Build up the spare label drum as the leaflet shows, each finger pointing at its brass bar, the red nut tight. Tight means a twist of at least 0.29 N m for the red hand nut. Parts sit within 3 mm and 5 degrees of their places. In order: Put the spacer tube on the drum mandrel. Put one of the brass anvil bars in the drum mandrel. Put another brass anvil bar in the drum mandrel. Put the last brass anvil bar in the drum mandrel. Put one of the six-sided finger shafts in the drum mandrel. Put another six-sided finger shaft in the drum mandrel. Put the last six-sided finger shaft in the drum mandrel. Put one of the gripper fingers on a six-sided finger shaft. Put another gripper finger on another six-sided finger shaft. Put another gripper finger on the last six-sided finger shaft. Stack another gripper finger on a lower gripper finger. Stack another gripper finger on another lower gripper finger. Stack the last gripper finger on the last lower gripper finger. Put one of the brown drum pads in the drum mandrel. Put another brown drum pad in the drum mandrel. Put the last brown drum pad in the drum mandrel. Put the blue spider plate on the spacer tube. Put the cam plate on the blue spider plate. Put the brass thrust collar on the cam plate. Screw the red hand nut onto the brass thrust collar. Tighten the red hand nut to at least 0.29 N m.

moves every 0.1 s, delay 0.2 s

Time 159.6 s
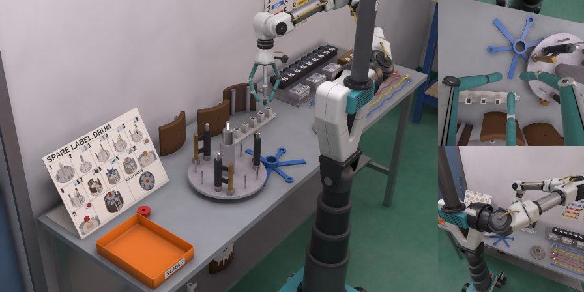C535 R549819775501598480411492455037t500476699i522512700m478513699e633725813

hold
hold
R495495501501498500500i498499500
R489491505502495500500t500501500i496498499m503498500
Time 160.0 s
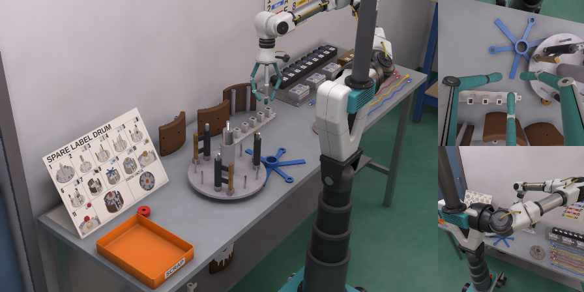C535 R550819776501598479411491455037t500476699i522512700m478513699e634725814

R476493512503490500500t500508498i489493496m510494497
R464498518504485501500t500500501i498499500m501499500
R452506525506481501500t500506499i494496498m507496498e455502497
R446512530507478502500t500497501i506504502m496503502e449506495
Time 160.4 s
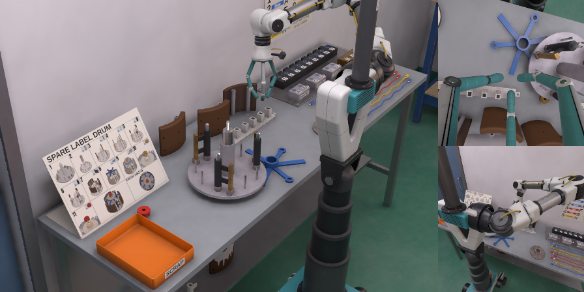C535 R545817779502598481415492448023t500480698i514508697m484509698e631725813

R443518531507476503500e447511494
R443522532507476503500t500496501e449518494
R444525532507476504500e452521493
R447528531507477505500m499500500e455522492
